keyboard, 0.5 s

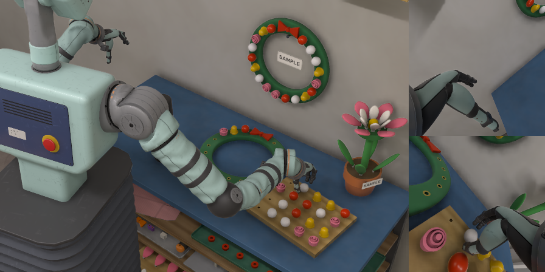R 310 1290 1358, 14 99 2, 69 -11 71, 40, tips 13 12 105, 20 65 105, 5 65 105. L -292 1051 1757, 14 97 22, -53 26 -81, 81, tips 13 10 103, 18 -89 104, 3 -90 105. Base. Camera 2021, 0 63 78, 100 0 0

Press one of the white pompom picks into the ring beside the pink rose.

R> d1 f4 x16 thumb 0 5 0 index 0 -7 0 middle 0 -6 0
